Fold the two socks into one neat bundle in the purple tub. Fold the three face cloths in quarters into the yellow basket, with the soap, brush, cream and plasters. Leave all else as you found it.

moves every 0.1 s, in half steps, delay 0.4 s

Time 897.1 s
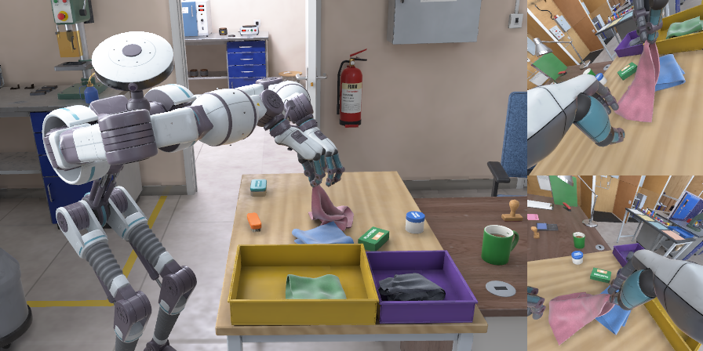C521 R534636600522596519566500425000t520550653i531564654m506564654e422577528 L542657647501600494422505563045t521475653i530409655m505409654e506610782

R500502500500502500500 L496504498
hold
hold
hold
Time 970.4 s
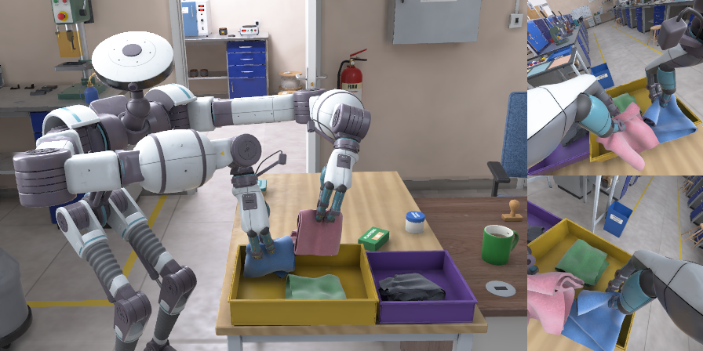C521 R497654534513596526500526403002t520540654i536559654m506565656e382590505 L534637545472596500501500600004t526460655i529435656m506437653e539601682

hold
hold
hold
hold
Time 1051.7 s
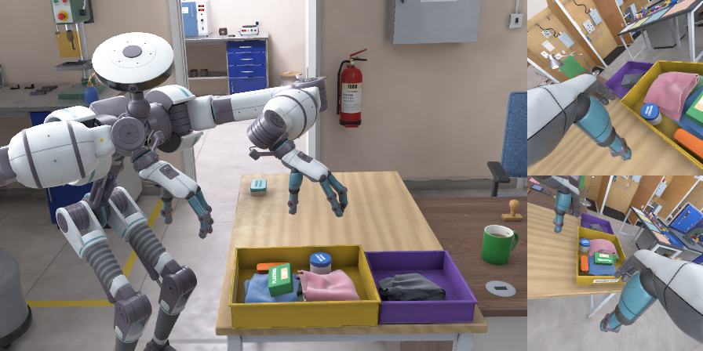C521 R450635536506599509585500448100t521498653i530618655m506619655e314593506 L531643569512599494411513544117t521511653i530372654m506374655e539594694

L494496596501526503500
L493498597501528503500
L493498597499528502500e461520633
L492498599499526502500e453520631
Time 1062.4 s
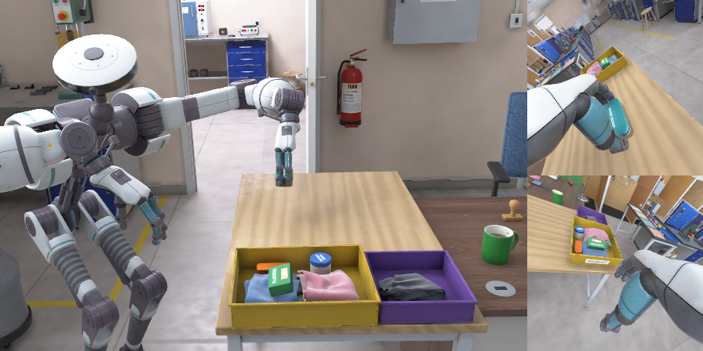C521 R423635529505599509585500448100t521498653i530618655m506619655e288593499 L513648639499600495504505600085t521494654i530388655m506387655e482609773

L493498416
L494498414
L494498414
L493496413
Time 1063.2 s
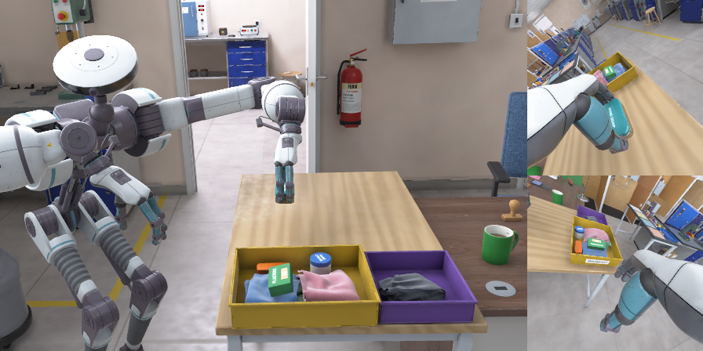C521 R423635529505599509585500448100t521498653i530618655m506619655e288593499 L511647602499600495504505600085t521494654i530388655m506387655e500602745

L488500413e524486418
L486498412e522486417
L488496413e516488416
L487498415e515488418
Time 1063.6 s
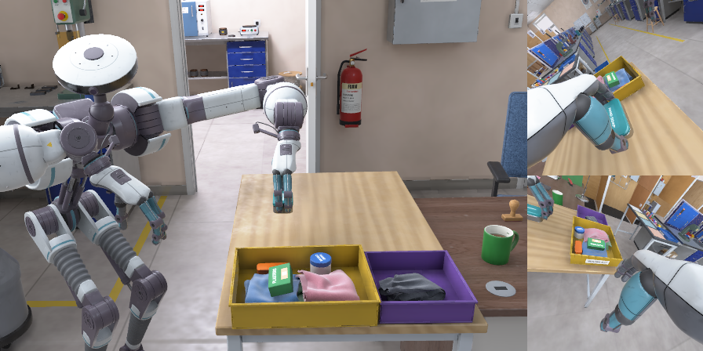C521 R422635529505599509585500448100t521498653i530618655m506619655e287592499 L509647584499600495503505600085t521494654i530388655m506387655e507598728

L486498417
L484500418
L485498416
L484500418498498499500e502490420
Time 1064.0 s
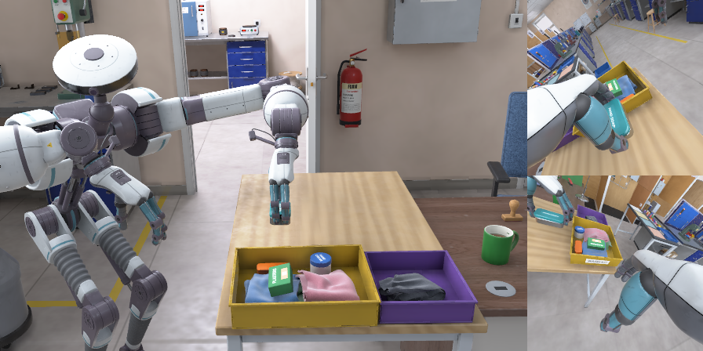C521 R423635529505599509585500448100t521498653i530618655m506619655e287592499 L507646569499600495503505600085t521494654i530388655m506387655e510595711

L483500419e499486419
L479502422e497492422
L475510425e495496426
L471518425
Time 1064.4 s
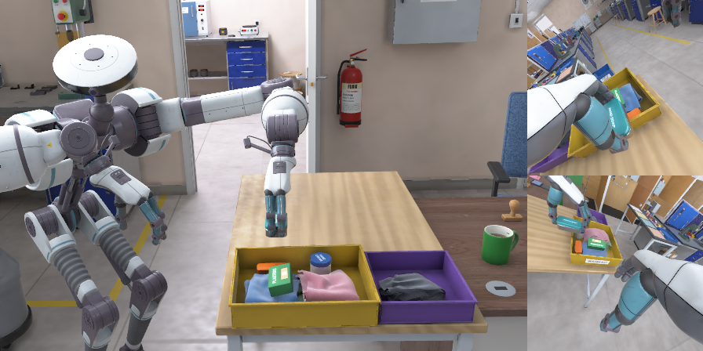C521 R423635529505599509585500448100t521498653i530618655m506619655e287592499 L504647552499600495503505600085t521494654i530388655m506387655e512594694

L467522427
L466526434
L469524442e490502441
L475518456
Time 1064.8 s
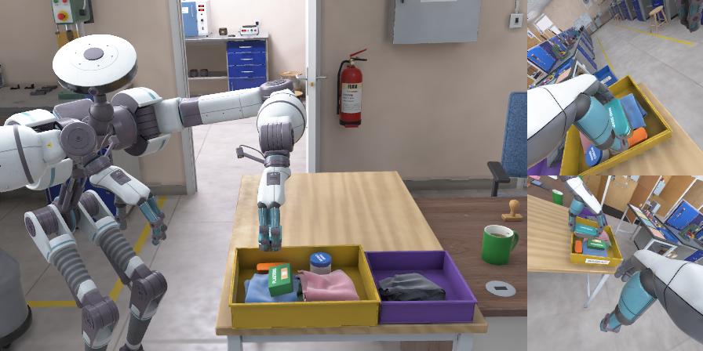C521 R423635529505599509585500448100t521498653i530618655m506619655e287592499 L498649534499600495503505600085t521494654i530388655m506387655e511593678

L482512469
L490506484
hold
L500500500500500500500
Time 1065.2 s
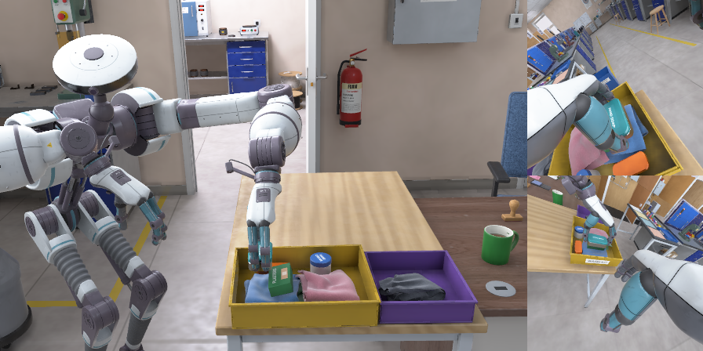C521 R423636529505599509585500448100t521498653i530618655m506619655e287592499 L492654524499600495503505600085t521494654i530388655m506387655e509594665

L500498500
hold
hold
hold
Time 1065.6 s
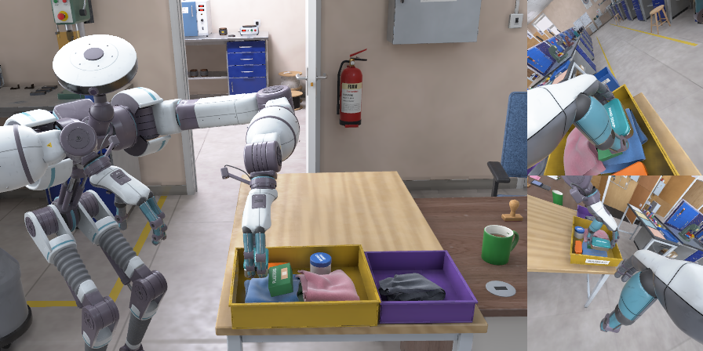C521 R423635529505599509585500448100t521498653i530618655m506619655e287592499 L491655522499600495502505600085t521494654i530388655m506387655e508595663

L500500500
L499502502
L501506503
L501510503
L501512503
L499512502
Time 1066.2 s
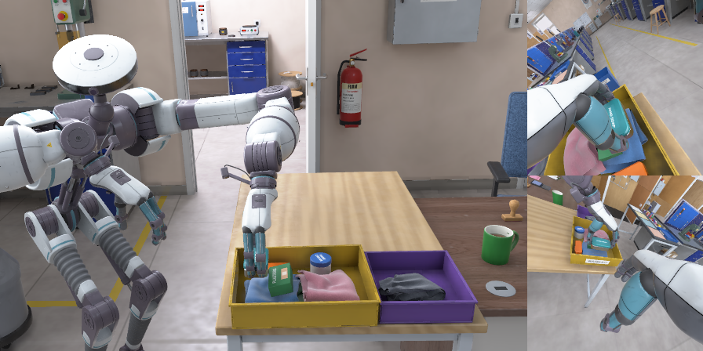C521 R422635529505599509585500448100t521498653i530618655m506619655e287592499 L491655521499600495503505600085t521494654i530388655m506387655e508595663

L501512503501500498500
L502512501
L500512500
L500512500
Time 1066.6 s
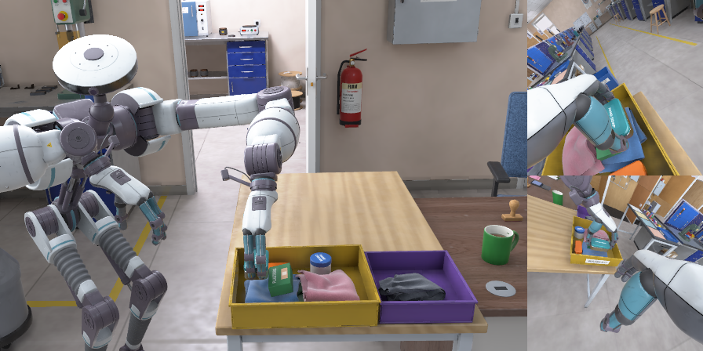C521 R423635529505599509585500448100t521498653i530618655m506619655e287592499 L491657522499600495503505600085t521494654i530388655m506387655e509596664

L499512502
L501510503
L500510500
L500510500e500500500
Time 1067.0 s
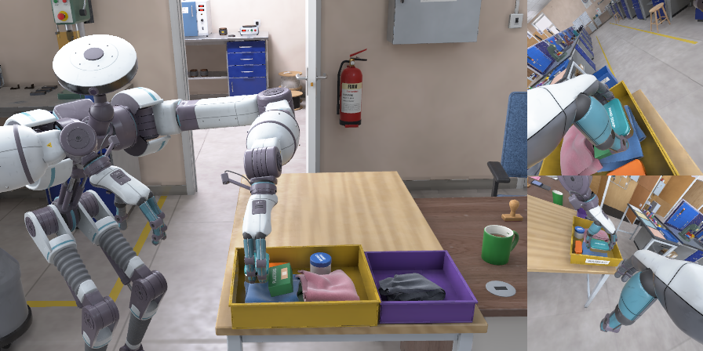C521 R422635529505599509585500448100t521498653i530618655m506619655e287592499 L491659522500600495503505600085t521494654i530388655m506387655e509597663

L500512500e500500500
L500510500
L500510500
L500512500
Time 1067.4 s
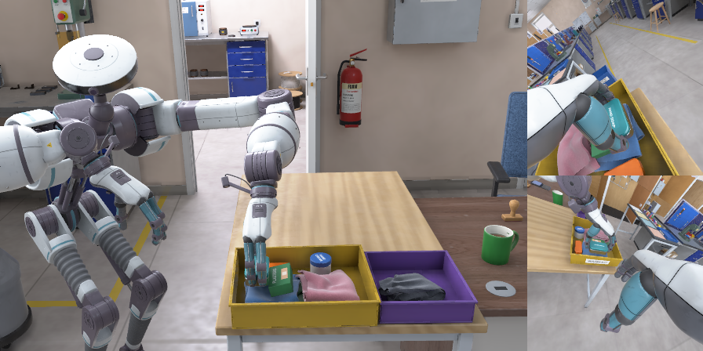C521 R423635529505599509585500448100t521498653i530618655m506619655e287592499 L491662522500600495503505600085t521494654i530388655m506387655e509598663

L500514500
L500500500
hold
hold
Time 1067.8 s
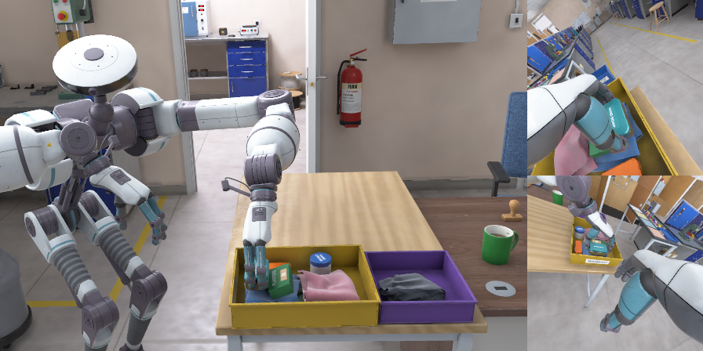C521 R422635529505599509585500448100t521498653i530618655m506619655e287592499 L491664522500600495503505600085t521494654i530388655m506388655e509599663

hold
hold
hold
hold
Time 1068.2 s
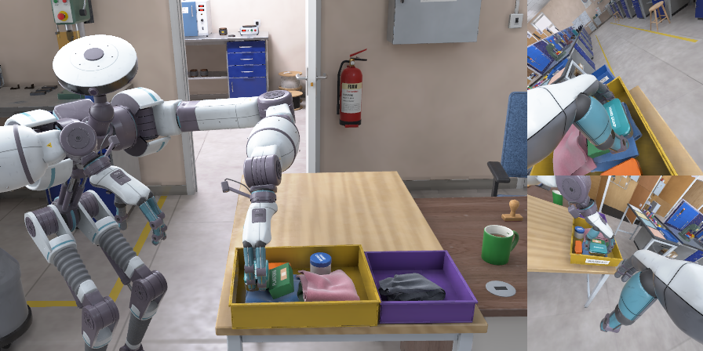C521 R422635529505599509585500448100t521498653i530618655m506619655e287592499 L491664522500600495503505600085t521494654i530388655m506388655e509599663

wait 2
L498498499
L496498500
L494498499497500501500
L493498501
hold
L496500500
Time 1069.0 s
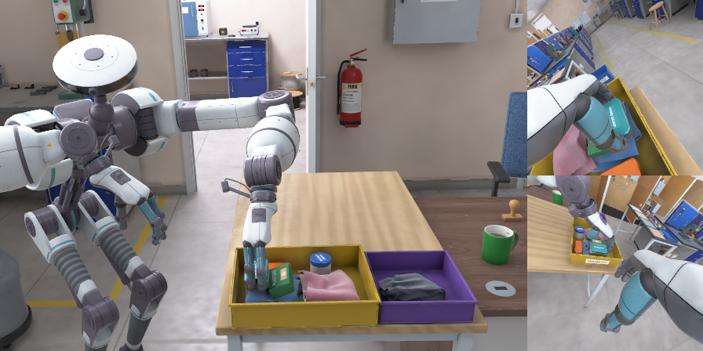C521 R423635529505599509585500448100t521498653i530618655m506619655e287592499 L491664522500600495503505600085t521494654i530388655m506388655e509599663

L498500499
hold
hold
hold
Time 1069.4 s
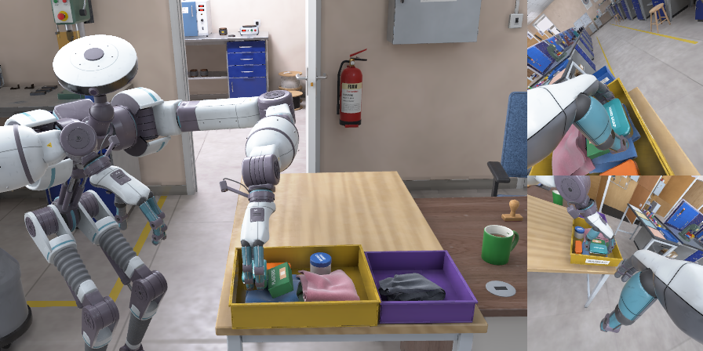C521 R423635529505599509585500448100t521498653i530618655m506619655e287592499 L490664522500600494502506600085t521494654i530388655m506388655e509599664

hold
L500500500
L500502500
L500506500
L500508500
L500510500
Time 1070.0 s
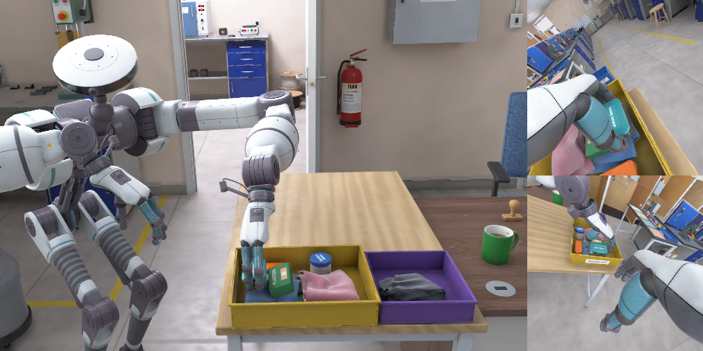C521 R423635529505599509585500448100t521498653i530618655m506619655e287592499 L490664522500600494502506600085t521494654i530388655m506388655e509599664

L499510502
L499510502
L500510500
L500510500
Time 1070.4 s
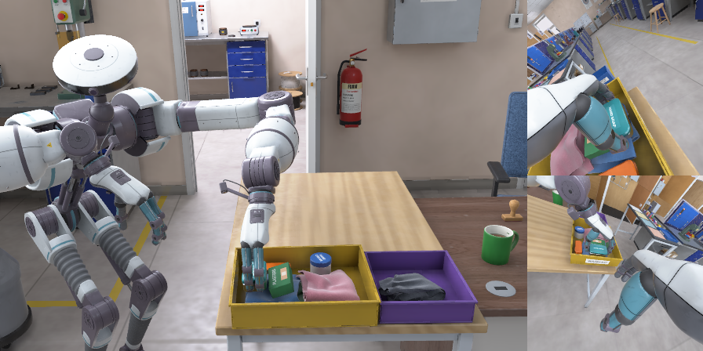C521 R423635529505599509585500448100t521498653i530618655m506619655e287592499 L490665522500600494502506600085t521494654i530388655m506388655e509600663

L500512500
L500510500
L500510500
L500508500
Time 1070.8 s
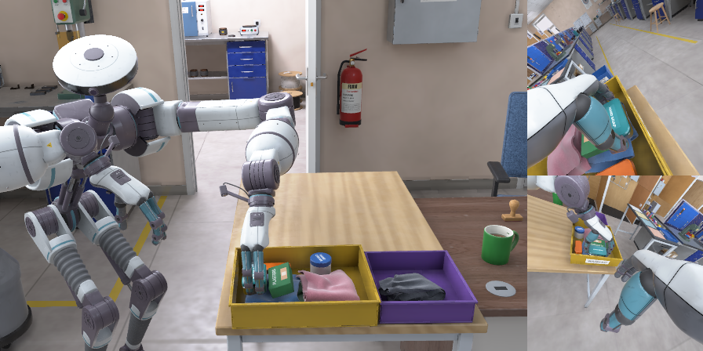C521 R422635529505599509585500448100t521498653i530618655m506619655e287592499 L490668522500600494502506600085t521494654i530388655m506388655e509602663

L500508500503500499500
L500506500
Le498494495
L500500500
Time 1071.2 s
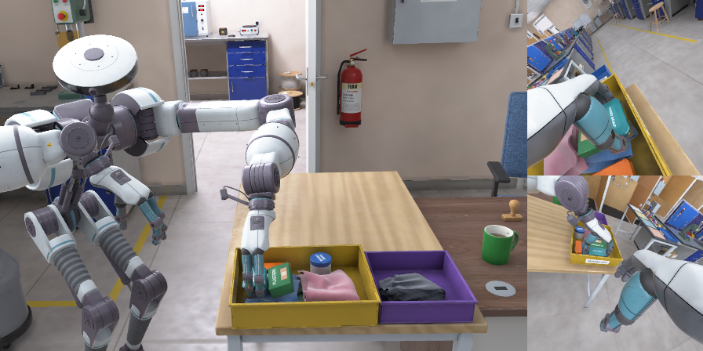C521 R422635529505599509585500448100t521498653i530618655m506619655e287592499 L490670522500600494502506600085t521494654i530388655m506388655e509603663

L500498500
hold
hold
hold
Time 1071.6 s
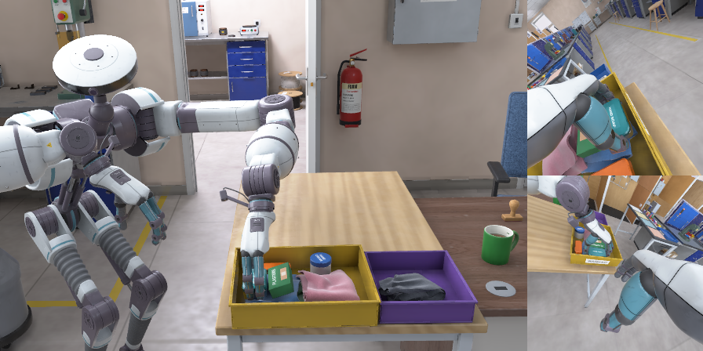C521 R422635529505599509585500448100t521498653i530618655m506619655e287592499 L490670522500600495502505600085t521494654i530388655m506388655e509602663

hold
Lt500485500i499509501m500505500
Lt500494501i500503501m500500499
Lt500506500i500495500m500495500
Lt500510500i500493500m500493500
Lt500511499i500492499m500493500
Lt500507500i500496500m500496500
Lt500502500i500499500m500499500
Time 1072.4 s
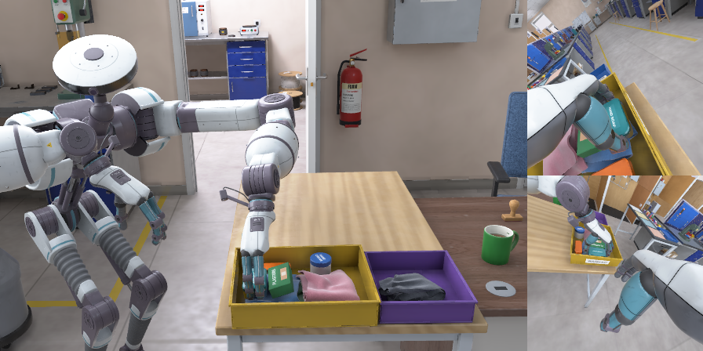C521 R422635529505599509585500448100t521498653i530618655m506619655e287592499 L490670522500600495503505600087t521494654i530387655m506387654e509602663

hold
hold
hold
hold
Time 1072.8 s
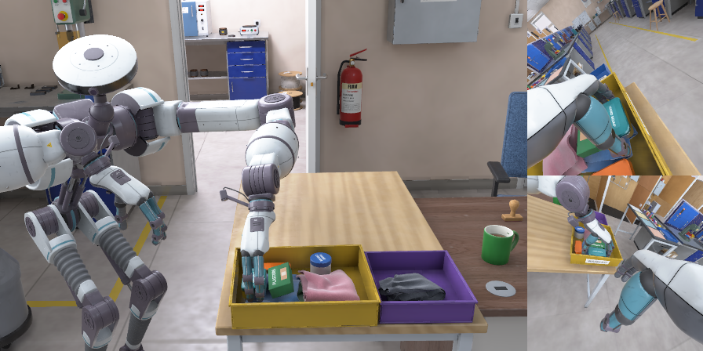C521 R422635529505599509585500448100t521498653i530618655m506619655e287592499 L490670522500600495502505600104t521504654i530380655m506380655e509602663

hold
L500492500
L500484500
L500472500
L500464500499500502500
L500456500
L500452500
L499450502
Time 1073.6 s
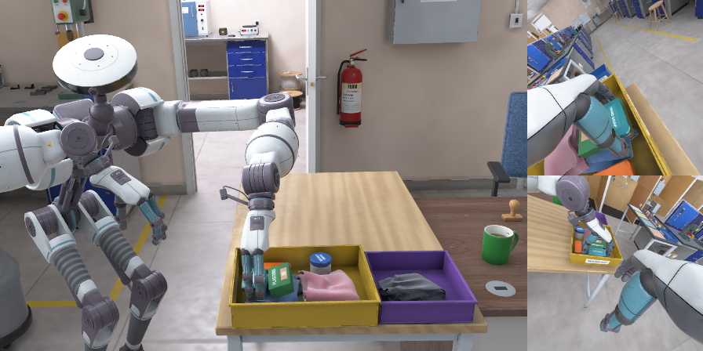C521 R423635529505599509585500448100t521498653i530618655m506619655e287592499 L490667522500600495503505600104t521504654i530380655m506380655e509601663

L500450500
L500454500
L500460500e496476498
L500470500
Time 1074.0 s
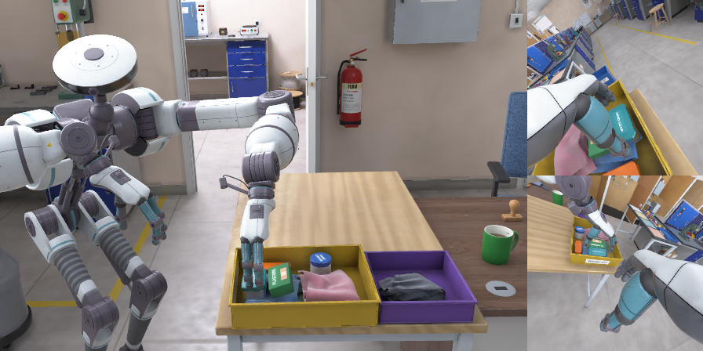C521 R423635529505599509585500448100t521498653i530618655m506619655e287592499 L490658522500600495502505600104t521504654i530380655m506380655e509598664

L498476499498500499500
L500488500
hold
hold
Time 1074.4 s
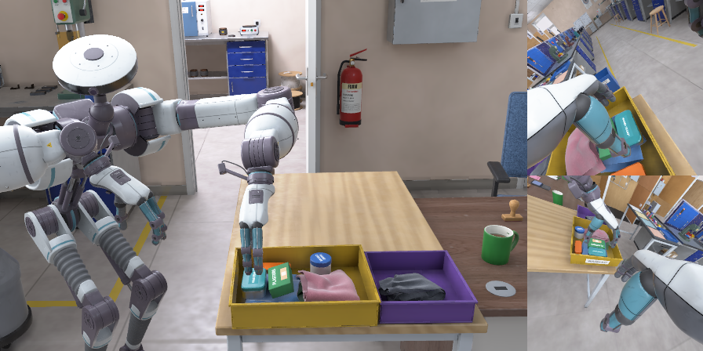C521 R422635529505599509585500448100t521498653i530618655m506619655e287593499 L490650522500600495502505600104t521504654i530380655m506380655e508593664

hold
L502488505500498500500t500504500i500495500m500495500
L504476513t500508499i500492500m500492500
L510460525497496501500t500509498i500492499m500490500
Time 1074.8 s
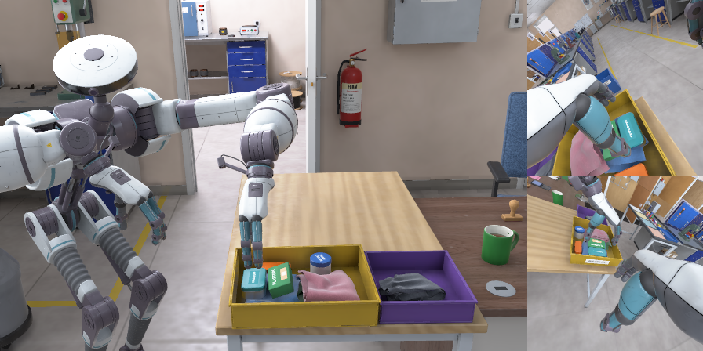C521 R423635529505599509585500448100t521498653i530618655m506619655e287593499 L490648522500600494502506600104t521504654i530380655m506380655e508593664

L512452533497494501500i500496499m500494500
L517450542497494501500t500503499e504476549
L518456549497494501500e504476554
L519468555497490501500e504480558
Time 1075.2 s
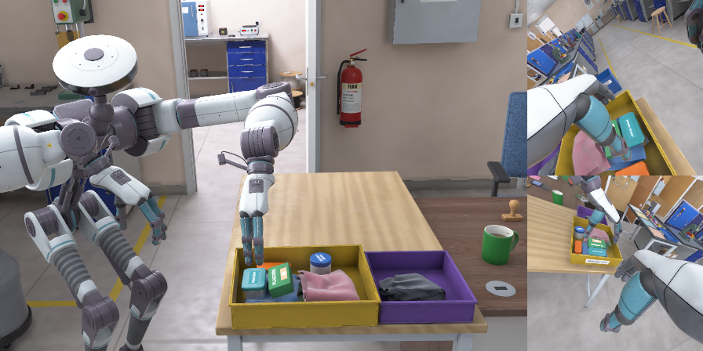C521 R422635529505599509585500448100t521498653i530618655m506619655e287593499 L490644525500600493501507600118t521511653i530372654m506373655e509592667

L520476557498488499500
L521486560500488500500
L520484562500490500500
L521486565500490500500
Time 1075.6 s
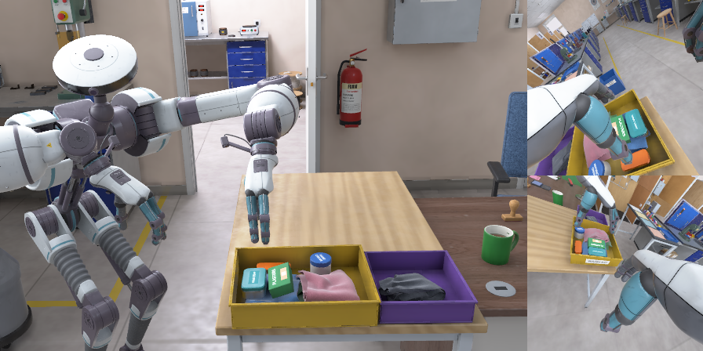C521 R422635529505599509585500448100t521498653i530618655m506619655e287592499 L494634534500600491495509599119t521514652i530371654m506370655e510587678

L522486567500488500500e498492566
L523488570500488500500e496494570
L522488572500488500500e495498572
L523492574500490500500e493502575
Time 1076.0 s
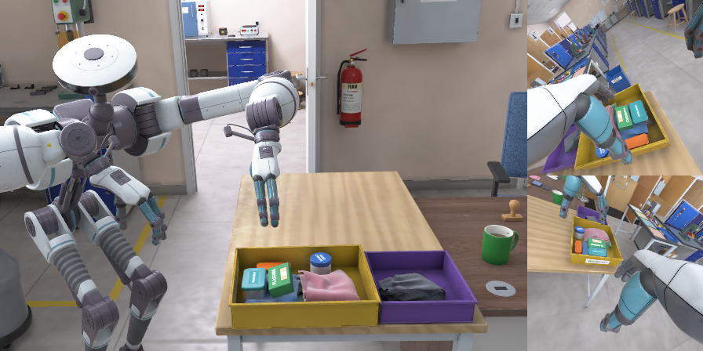C521 R423635529505599509585500448100t521498653i530618655m506619655e287592499 L498631547501599490488510599119t521514652i530371654m506370655e510587692

L524492577500490500500
L526494581499488502500
L526494581499488502500
L524496577500490500500
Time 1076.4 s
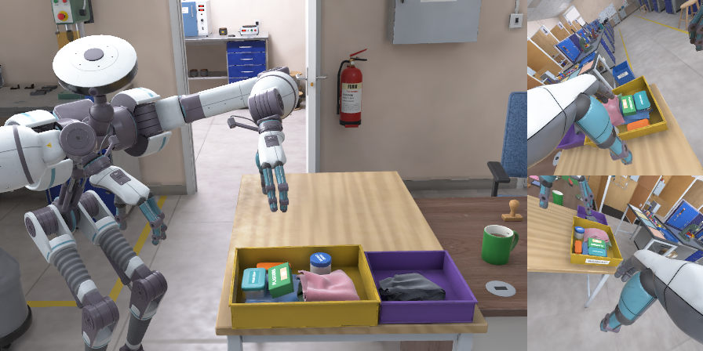C521 R422635529506599509585500448100t521498653i530618655m506619655e287592499 L503629561502599489479511597119t521514652i530371654m506370655e509586707

L521498569500492500500e483510563
L517500556500494500500e484506553
L513500540500494500500
L504500522
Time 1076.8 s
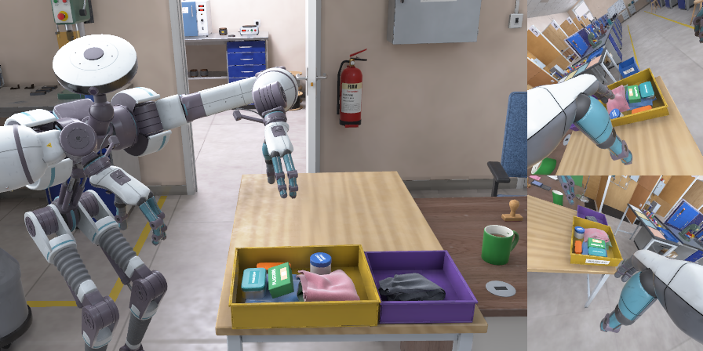C521 R423635529505599509585500448100t521498653i530618655m506619655e287592499 L509628580503599488471512595119t521514652i530371654m506370655e507589723

hold
hold
L501500498
hold
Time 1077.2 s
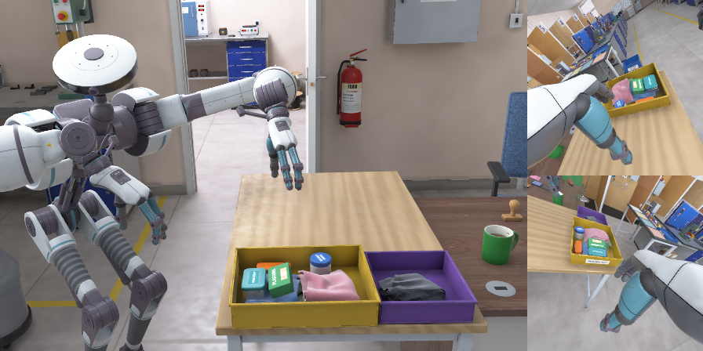C521 R422635529505599509585500448100t521498653i530618655m506619655e287592499 L511628587504599488468513594119t521514652i530371654m506370655e504591732

hold
hold
hold
hold
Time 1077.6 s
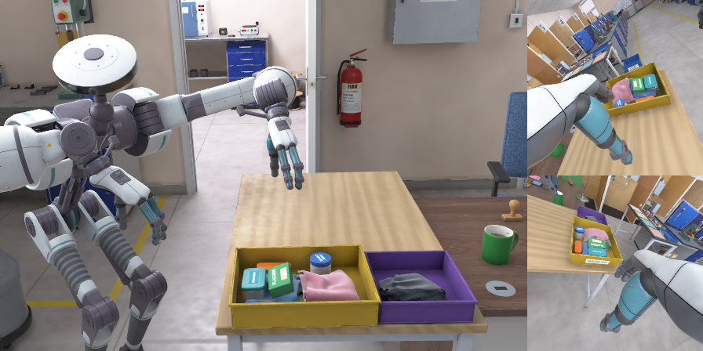C521 R422635529505599509585500448100t521498653i530618655m506619655e287592499 L511628587504599488468512594119t521514652i530371654m506370655e504591732

hold
hold
hold
hold
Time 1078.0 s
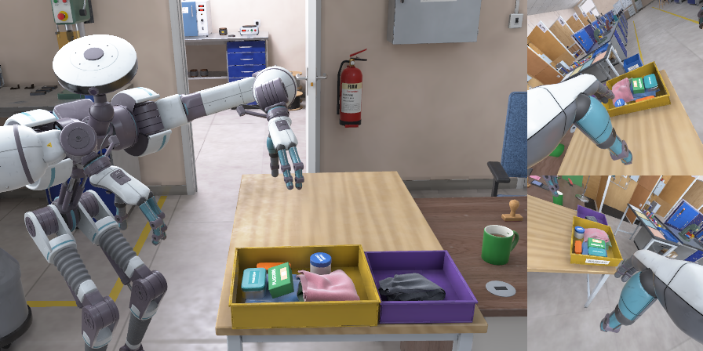C521 R422635529505599509585500448100t521498653i530618655m506619655e287592499 L511628587504599488468512594119t521514652i530371654m506370655e504591732

hold
hold
hold
hold
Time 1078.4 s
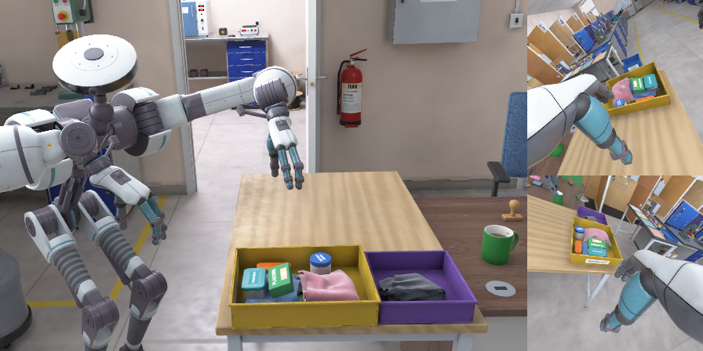C521 R422635529505599509585500448100t521498653i530618655m506619655e287592499 L511628587504599488468512594119t521514652i530371654m506370655e504591732

done
